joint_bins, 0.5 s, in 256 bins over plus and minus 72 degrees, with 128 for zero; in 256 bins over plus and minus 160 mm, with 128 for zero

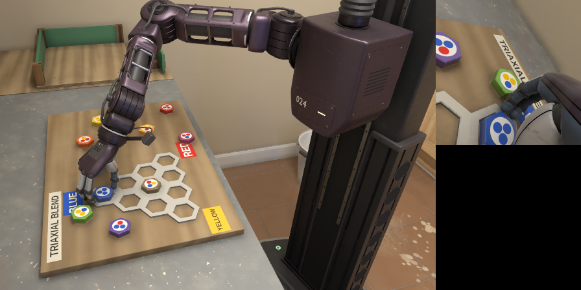R joints 94 49 -117 101 54 -40 58, 554 -173 36, 0 0 -100, 97 26 0, 46, tips 12 9 105, 20 67 105, 6 68 105, -9 36 47, -19 35 43. Torso joints 610. Base. Camera 722 500 632, -47 -67 -57, -83 55 5

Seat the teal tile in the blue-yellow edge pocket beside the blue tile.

144 139 117 125 168 142 73 169 128 128 128 128 129 128 128 128 128 128 127 132 129 127 130 126 128 128 128
